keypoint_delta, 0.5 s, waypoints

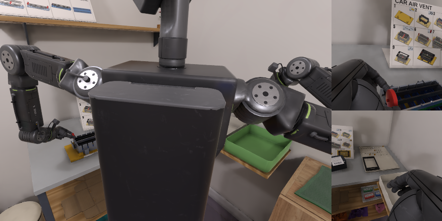R 327 218 626, -52 85 -2, -1 2 100, 81, tips 13 -10 103, 18 89 104, 3 90 105, -11 90 102, -24 88 86. L -464 476 740, 60 64 48, 63 -1 -78, 16, tips 13 -19 104, 12 -58 105, 5 -37 54, -8 -35 49, -18 -35 44. Base. Camera 578, 1 40 92, 100 -4 0

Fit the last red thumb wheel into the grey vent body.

R501500500t500500500i500500500r500500500 L498513491490499513510499489t500492499i501507498m500500500r500501501l500500500 B500500500
